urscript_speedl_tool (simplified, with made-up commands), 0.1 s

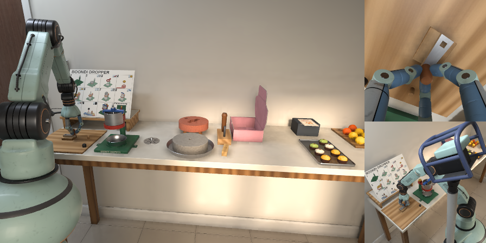R -588 474 1207, 0 100 0, 10 0 99, 11, tips 0 -13 146, 13 8 146, -10 6 146. Base. Camera 525, 0 33 95, 100 0 0

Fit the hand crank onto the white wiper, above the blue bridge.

speedl(in_tool([0.000, 0.000, 0.000, 0.00, 0.00, 0.00]), a=5)
rq_move(254)
set_thumb([0.000, 0.000, 0.000])
set_index([0.000, 0.000, 0.000])
set_middle([0.000, 0.000, 0.000])
set_base([0.000, 0.000, 0.00])
